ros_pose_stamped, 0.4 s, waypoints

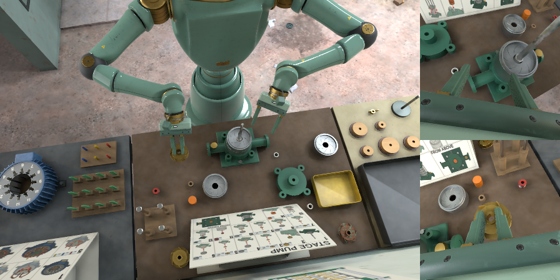R 558 -235 133, 71 -5 -70, -7 -100 1, 19. L 512 98 146, 58 -40 -71, -56 -83 0, 70. Base. Camera 896 -145 1078, -36 3 -93, 14 99 -2
right_pose: {position: {x: 0.5584, y: -0.2354, z: 0.1325}, orientation: {x: 0.922, y: -0.031, z: 0.385, w: 0.016}}
right_gripper: {position: 0.0191}
left_pose: {position: {x: 0.5122, y: 0.0976, z: 0.1462}, orientation: {x: 0.883, y: -0.273, z: 0.365, w: 0.112}}
left_gripper: {position: 0.0701}
base: {forward: 0.0000, left: 0.0000, turn_left: 0.000}

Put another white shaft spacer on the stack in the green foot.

right_pose: {position: {x: 0.5365, y: -0.1583, z: 0.1942}, orientation: {x: 0.922, y: -0.037, z: 0.385, w: 0.019}}
right_gripper: {position: 0.0001}
left_pose: {position: {x: 0.5612, y: 0.1564, z: 0.1018}, orientation: {x: 0.865, y: -0.327, z: 0.356, w: 0.135}}
left_gripper: {position: 0.0290}
base: {forward: 0.0000, left: -0.0005, turn_left: 0.000}
